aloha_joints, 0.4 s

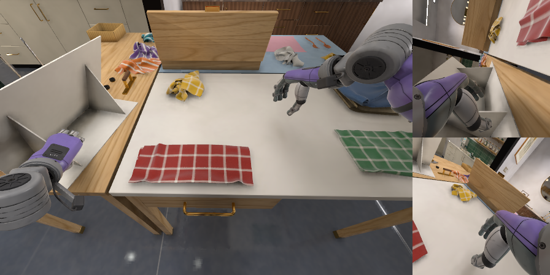R joints 99 65 -64 111 66 -61 28, 561 -232 951, 8 3 -100, 94 34 9, 47, tips 14 16 125, 21 77 125, 4 78 126, -13 78 122. L joints 64 89 -71 138 -12 -72 64, 436 390 870, 35 61 -71, -94 20 -29, 51, tips 15 -14 124, 21 -79 126, 4 -80 126, -13 -80 122. Torso joints 375. Base. Head 0 50. Camera 180 0 1250, 64 0 -77, 0 -100 0
[1.120, 1.548, -1.240, 2.414, -0.211, -1.256, 1.110, 0.53, 0.015, -0.014, 0.124, 0.021, -0.079, 0.126, 0.004, -0.080, 0.126, -0.013, -0.080, 0.122, 1.734, 1.129, -1.122, 1.941, 1.144, -1.068, 0.482, 0.49, 0.014, 0.016, 0.125, 0.021, 0.077, 0.125, 0.004, 0.078, 0.126, -0.013, 0.078, 0.122, 0.375, 0.000, 0.000, 0.000, -0.002, 0.872]

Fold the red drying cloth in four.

[1.106, 1.617, -1.238, 2.338, -0.226, -1.122, 1.169, 0.53, 0.015, -0.014, 0.124, 0.021, -0.079, 0.126, 0.004, -0.079, 0.126, -0.013, -0.080, 0.122, 1.734, 1.129, -1.122, 1.941, 1.144, -1.068, 0.482, 0.49, 0.015, 0.016, 0.125, 0.021, 0.078, 0.125, 0.004, 0.078, 0.126, -0.013, 0.077, 0.122, 0.375, 0.000, 0.000, 0.000, 0.000, 0.869]
